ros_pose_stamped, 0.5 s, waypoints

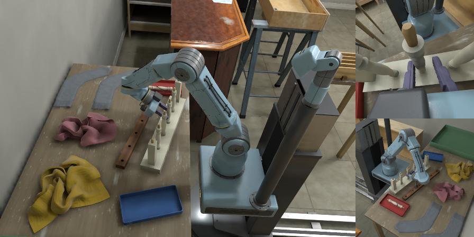R 347 -113 868, -85 20 -49, 23 97 0, 34. Camera 359 842 1758, -4 -71 -70, -100 -1 8
pose: {position: {x: 0.3475, y: -0.1128, z: 0.8678}, orientation: {x: -0.100, y: -0.858, z: -0.060, w: 0.500}}
gripper: {position: 0.0337}

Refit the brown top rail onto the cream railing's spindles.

pose: {position: {x: 0.4024, y: -0.1252, z: 0.8905}, orientation: {x: 0.080, y: -0.920, z: -0.052, w: 0.379}}
